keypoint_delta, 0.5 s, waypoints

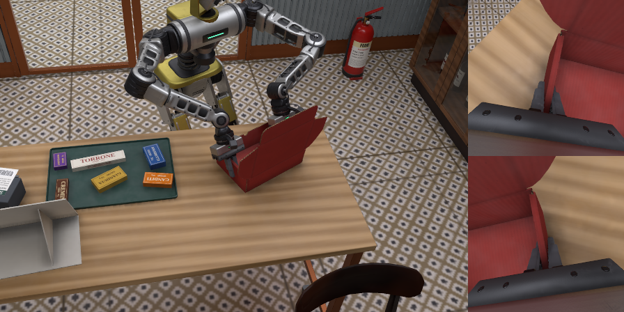R 70 1340 1229, 29 88 -38, -80 0 -60, 9. L 276 1337 1388, 28 88 -38, -80 0 -60, 8. Base. Camera 1377, 4 71 70, 100 -5 0

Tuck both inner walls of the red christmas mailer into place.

R497525499498501503505502508 L503498500499500502486501492 B500500500
